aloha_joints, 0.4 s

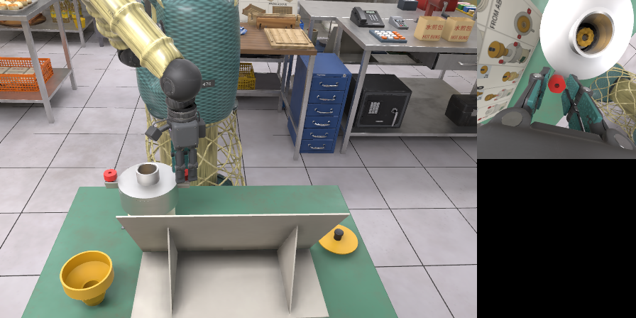R joints 147 24 25 110 -42 -54 129, 694 -194 186, -1 0 -100, -100 2 1, 33. Torso joints 529. Camera 1412 -339 728, -76 30 -57, 34 94 5
[2.559, 0.426, 0.432, 1.912, -0.736, -0.947, 2.250, 0.29, 0.529]

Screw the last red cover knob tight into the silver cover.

[2.483, 0.544, 0.577, 1.913, -0.901, -1.054, 1.639, 0.37, 0.528]
